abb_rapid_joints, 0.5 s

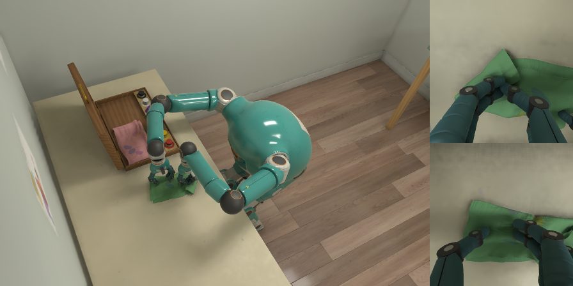R joints 129 44 -71 83 102 -98 -111, 544 -19 28, -8 4 -100, -100 -1 8, 40, tips 0 -29 145, 12 28 146, -12 28 146. L joints 139 54 -81 112 -72 88 87, 445 40 30, -1 1 -100, 100 -1 -1, 0, tips 0 7 145, 12 -2 146, -12 -3 146. Torso joints 242. Base. Camera 903 917 1554, -35 -52 -78, -88 47 8
T_ROB_R: MoveAbsJ [129.1,44.3,-70.9,83.5,102.3,-97.7,-110.8], vmax, fine, tool0;
T_ROB_R: g_MoveTo 39.5;
T_ROB_R: Set_thumb [0.0,-28.9,145.5];
T_ROB_R: Set_index [11.5,27.5,146.4];
T_ROB_R: Set_middle [-11.5,27.9,146.5];
T_ROB_L: MoveAbsJ [138.6,54.2,-81.1,111.8,-72.1,88.2,86.8], vmax, fine, tool0;
T_ROB_L: g_MoveTo 0.0;
T_ROB_L: Set_thumb [0.0,6.9,144.8];
T_ROB_L: Set_index [11.5,-2.3,146.1];
T_ROB_L: Set_middle [-11.5,-2.7,146.0];
Set_torso [241.8];
Set_base [0.0,0.0,0.0];

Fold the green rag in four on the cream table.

T_ROB_R: MoveAbsJ [128.2,44.3,-71.8,83.8,101.8,-96.4,-111.0], vmax, fine, tool0;
T_ROB_R: g_MoveTo 40.8;
T_ROB_R: Set_thumb [0.0,-30.2,145.9];
T_ROB_R: Set_index [11.5,27.7,146.3];
T_ROB_R: Set_middle [-11.5,28.4,146.4];
T_ROB_L: MoveAbsJ [137.3,54.0,-81.7,112.4,-73.5,87.1,87.1], vmax, fine, tool0;
T_ROB_L: Set_thumb [0.0,2.9,142.8];
T_ROB_L: Set_index [11.5,1.7,144.2];
T_ROB_L: Set_middle [-11.5,2.3,144.0];
Set_base [0.0,-0.1,0.0];
